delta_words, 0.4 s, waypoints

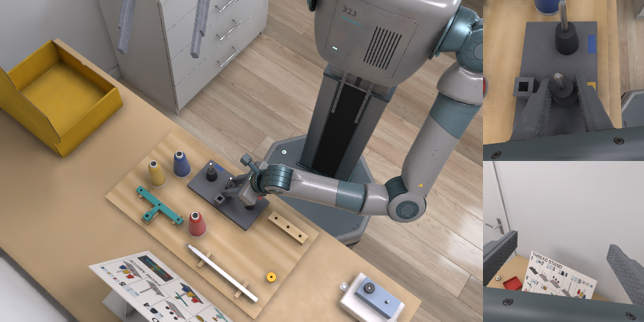R -137 682 589, -11 29 -95, -98 13 15, 128. L -4 1357 616, -50 82 27, 48 0 88, 35. Camera 1403, 2 89 46, 100 -2 0

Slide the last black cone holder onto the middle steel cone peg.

R right 0 tipaway 0 close 40 L right 1 tipaway 0 open 17
